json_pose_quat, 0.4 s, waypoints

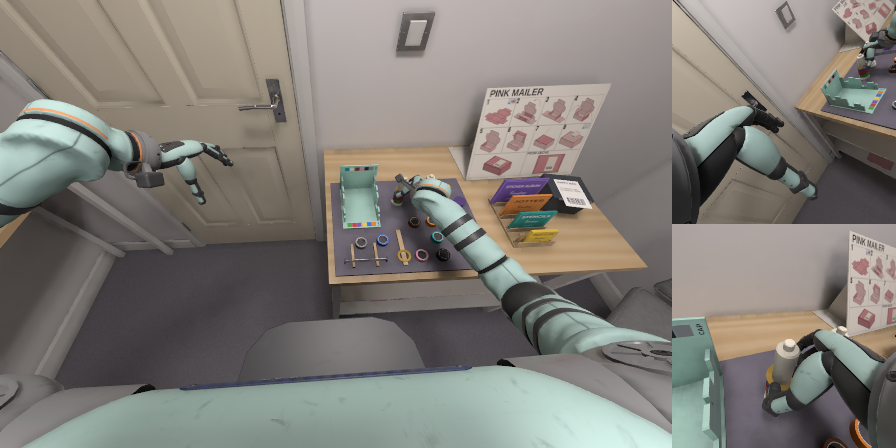R 572 -247 873, 41 40 -82, 70 -71 0, 22, tips 14 15 91, 14 61 92, 5 37 54. L 424 220 1098, 3 -19 -98, -93 36 -10, 81, tips 13 10 103, 18 -89 104, 3 -90 105. Base. Camera 93 -4 1434, 53 -3 -84, -6 -100 0
{"right": {"position": [0.572, -0.247, 0.873], "rotation": [0.115, -0.883, -0.361, -0.277], "gripper": 0.022, "thumb": [0.014, 0.015, 0.091], "index": [0.014, 0.061, 0.092], "middle": [0.005, 0.037, 0.054]}, "left": {"position": [0.424, 0.220, 1.098], "rotation": [0.042, 0.559, -0.823, 0.088], "gripper": 0.081, "thumb": [0.013, 0.010, 0.103], "index": [0.018, -0.089, 0.104], "middle": [0.003, -0.090, 0.105]}, "base": [0.000, 0.000, 0.000]}

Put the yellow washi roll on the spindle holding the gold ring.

{"right": {"position": [0.565, -0.254, 0.897], "rotation": [0.112, -0.881, -0.374, -0.268], "gripper": 0.032, "thumb": [0.011, 0.009, 0.091], "index": [0.013, 0.070, 0.092], "middle": [0.005, 0.037, 0.058]}}
